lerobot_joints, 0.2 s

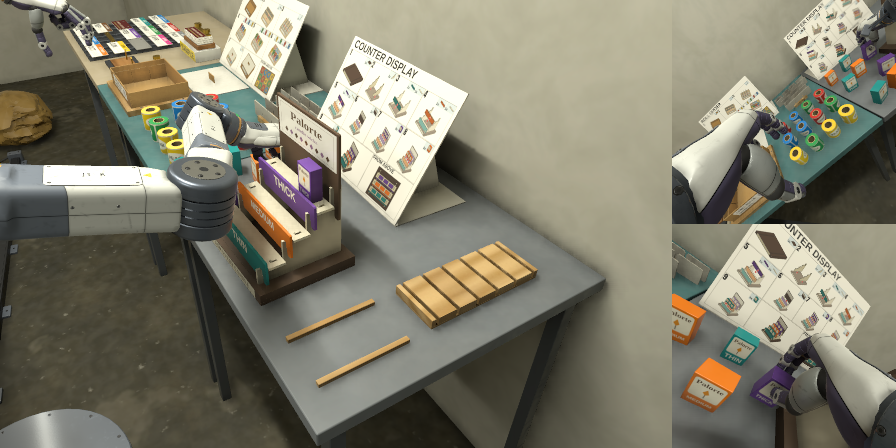R joints 75 24 -86 87 22 -82 88, 698 -107 79, 29 -10 -95, 90 -32 31, 21, tips 15 28 124, 23 64 125, 6 64 125, -10 40 59, -21 40 54. L joints 100 92 -79 114 97 -62 2, 482 395 273, 16 -7 -98, -91 37 -18, 76, tips 15 -1 125, 24 -92 125, 6 -92 125, -10 -40 66, -21 -39 59. Torso joints 651. Base. Camera 91 -929 664, 55 59 -59, 73 -68 0
{"right_j1.pos": 75.2, "right_j2.pos": 23.8, "right_j3.pos": -85.7, "right_j4.pos": 86.8, "right_j5.pos": 21.6, "right_j6.pos": -82.2, "right_j7.pos": 87.7, "right_grip.pos": 21, "right_thumb_x.pos": 14.7, "right_thumb_y.pos": 28.1, "right_thumb_z.pos": 124.3, "right_index_x.pos": 23.2, "right_index_y.pos": 63.5, "right_index_z.pos": 125.2, "right_middle_x.pos": 6.2, "right_middle_y.pos": 63.7, "right_middle_z.pos": 125.0, "right_ring_x.pos": -9.5, "right_ring_y.pos": 39.8, "right_ring_z.pos": 59.0, "right_little_x.pos": -20.7, "right_little_y.pos": 40.1, "right_little_z.pos": 53.7, "left_j1.pos": 100.4, "left_j2.pos": 91.8, "left_j3.pos": -79.1, "left_j4.pos": 114.4, "left_j5.pos": 97.2, "left_j6.pos": -62.3, "left_j7.pos": 2.4, "left_grip.pos": 79, "left_thumb_x.pos": 15.0, "left_thumb_y.pos": -1.2, "left_thumb_z.pos": 124.6, "left_index_x.pos": 23.8, "left_index_y.pos": -92.4, "left_index_z.pos": 125.3, "left_middle_x.pos": 6.0, "left_middle_y.pos": -92.5, "left_middle_z.pos": 124.9, "left_ring_x.pos": -10.1, "left_ring_y.pos": -40.3, "left_ring_z.pos": 65.9, "left_little_x.pos": -21.4, "left_little_y.pos": -39.3, "left_little_z.pos": 59.2, "t1.pos": 650.9, "forward.pos": 0.0, "left.pos": 0.0, "turn_left.pos": 0.0}

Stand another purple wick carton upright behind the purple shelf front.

{"right_j1.pos": 76.0, "right_j2.pos": 23.8, "right_j3.pos": -85.0, "right_j4.pos": 87.2, "right_j5.pos": 22.4, "right_j6.pos": -83.1, "right_j7.pos": 86.9, "right_grip.pos": 6, "right_thumb_x.pos": 16.6, "right_thumb_y.pos": 40.4, "right_thumb_z.pos": 121.1, "right_index_x.pos": 22.5, "right_index_y.pos": 58.0, "right_index_z.pos": 123.6, "right_middle_x.pos": 5.6, "right_middle_y.pos": 59.4, "right_middle_z.pos": 122.8, "right_ring_x.pos": -9.6, "right_ring_y.pos": 40.7, "right_ring_z.pos": 56.8, "right_little_x.pos": -21.0, "right_little_y.pos": 40.6, "right_little_z.pos": 52.4, "left_j1.pos": 100.4, "left_j2.pos": 91.8, "left_j3.pos": -79.1, "left_j4.pos": 114.3, "left_j5.pos": 97.2, "left_j6.pos": -62.3, "left_j7.pos": 2.4, "left_grip.pos": 79, "left_thumb_x.pos": 15.1, "left_thumb_y.pos": -1.4, "left_thumb_z.pos": 123.8, "left_index_x.pos": 23.8, "left_index_y.pos": -92.6, "left_index_z.pos": 125.3, "left_middle_x.pos": 6.0, "left_middle_y.pos": -92.6, "left_middle_z.pos": 124.9, "left_ring_x.pos": -10.1, "left_ring_y.pos": -40.2, "left_ring_z.pos": 65.7, "left_little_x.pos": -21.2, "left_little_y.pos": -39.1, "left_little_z.pos": 58.9, "t1.pos": 650.9, "forward.pos": 0.0, "left.pos": -0.1, "turn_left.pos": 0.0}
